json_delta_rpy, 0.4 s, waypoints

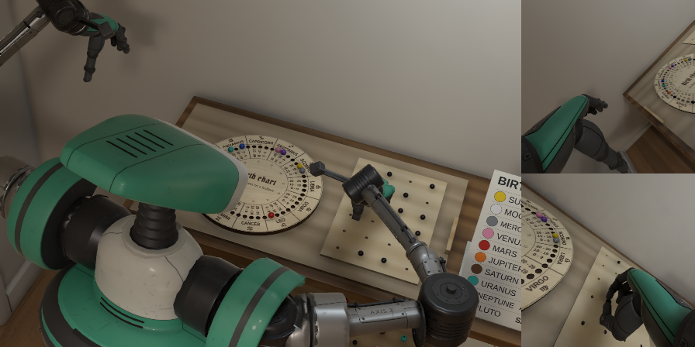R 571 -163 46, 1 1 -100, 99 10 1, 0, tips 17 34 107, 19 56 108, 6 44 67, -10 41 60, -22 40 54. L 432 397 287, 0 1 -100, -100 0 0, 96, tips 15 12 123, 21 -106 124, 4 -106 125, -13 -107 122, -28 -104 102. Base. Camera -614 -561 1414, 61 33 -72, 53 -85 5

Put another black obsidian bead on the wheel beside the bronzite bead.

{"right": {"position": {"x": -77.7, "y": 125.9, "z": 1.0}, "rotation": {"roll": -0.1, "pitch": 0.3, "yaw": 6.0}, "thumb": {"thumb_x": 0.1, "thumb_y": 3.0, "thumb_z": -1.1}, "index": {"index_x": 0.2, "index_y": -3.2, "index_z": -1.7}, "middle": {"middle_x": -0.1, "middle_y": 0.0, "middle_z": 0.4}, "ring": {"ring_x": -0.1, "ring_y": -0.3, "ring_z": -0.1}, "little": {"little_x": 0.3, "little_y": 0.0, "little_z": -0.1}}, "left": {"position": {"x": -0.1, "y": 0.4, "z": -0.3}}, "base": {"forward": 0.1, "left": -0.2, "turn_left": 0.0}}
